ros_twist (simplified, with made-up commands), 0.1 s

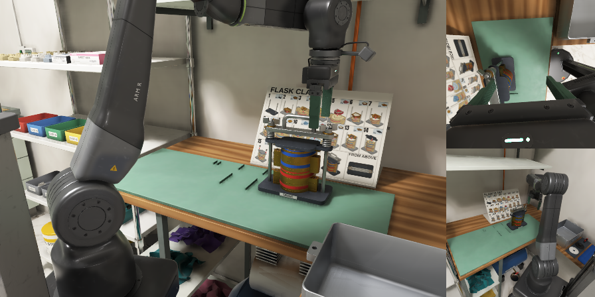R 374 -424 262, 0 0 -100, -96 28 0, 109. Base. Camera -401 -358 448, 92 20 -33, 20 -98 -2

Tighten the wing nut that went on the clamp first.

finished: true
